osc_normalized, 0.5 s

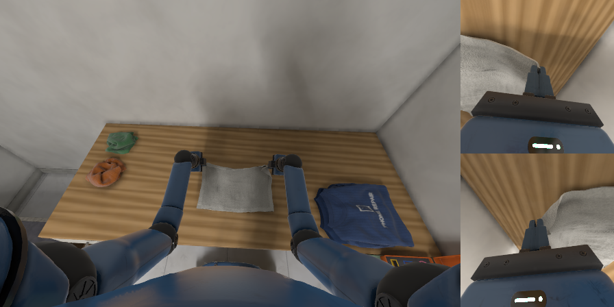R 625 -183 926, 46 19 -87, -89 4 -46, 3. L 623 174 927, 46 -18 -87, 89 5 46, 4. Base. Head 3 54. Camera 102 3 1757, 58 3 -81, 5 -100 0

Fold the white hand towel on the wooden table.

[-0.189, -0.005, 0.001, 0.000, 0.000, 0.000, 0.98, -0.183, -0.005, -0.001, -0.001, -0.002, -0.012, 0.95, 0.196, -0.003, 0.004, 0.000, 0.000]
